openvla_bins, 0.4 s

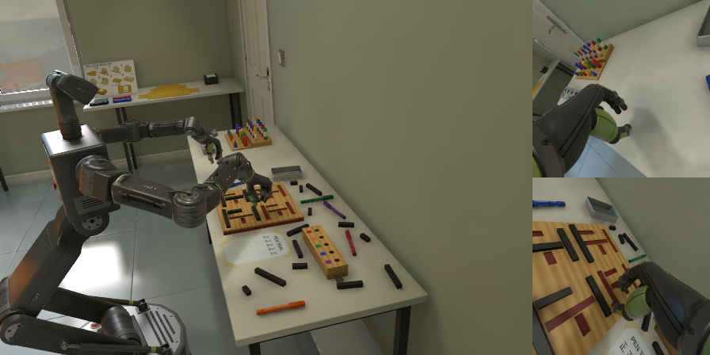R -26 86 1595, 8 90 43, 71 -36 61, 27, tips 15 26 124, 23 68 125, 7 67 125, -10 40 66, -21 39 60. L -240 -85 2004, 7 90 43, -50 41 -77, 28, tips 15 -25 124, 24 -68 126, 6 -68 125, -10 -40 66, -21 -39 60. Base. Camera 832, -7 -90 -42

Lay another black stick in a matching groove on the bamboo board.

127 128 127 128 128 128 72 128 128 128 128 128 128 128 128 128 128 128 128 128 128 128 128 128 128 128 128 128 75 128 128 128 128 128 128 128 128 128 128 128 128 128 128 128 132 129 125
